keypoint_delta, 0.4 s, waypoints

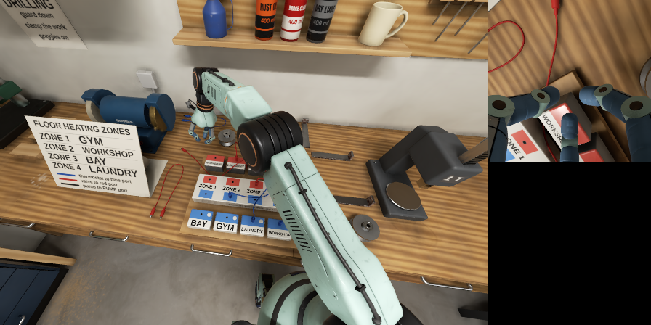R -175 544 509, -22 97 -9, 91 24 33, 24, tips 0 -20 146, 17 10 147, -17 10 146. Base. Camera 675, 0 82 58, 100 0 0

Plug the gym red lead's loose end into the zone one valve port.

R468529481454475581457495526t500500500i500500500m500501500 B500500500
